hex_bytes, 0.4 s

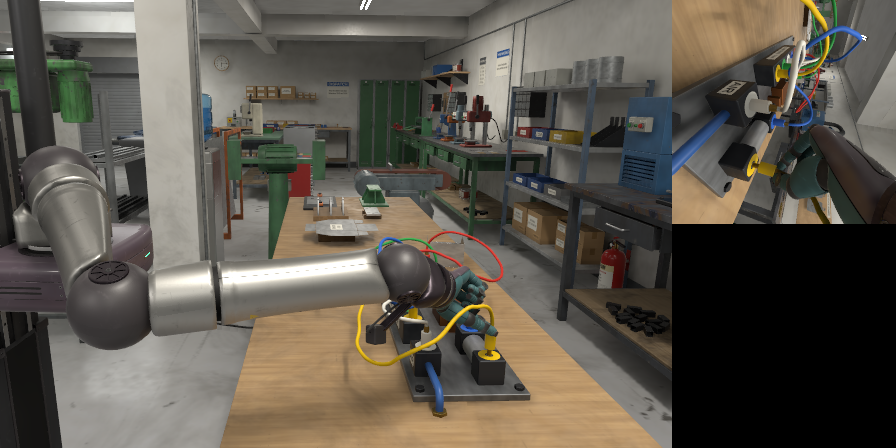R 243 344 773, 81 59 4, -2 -4 100, 0, tips 14 36 125, 16 54 126, 6 44 66, -10 42 59, -22 41 53. Base. Camera 450, 0 22 97, 100 -1 0

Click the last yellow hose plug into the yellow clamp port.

8997BC8776DF81F727FFE8038197FB8097EB804800800800800800800800800800800800800
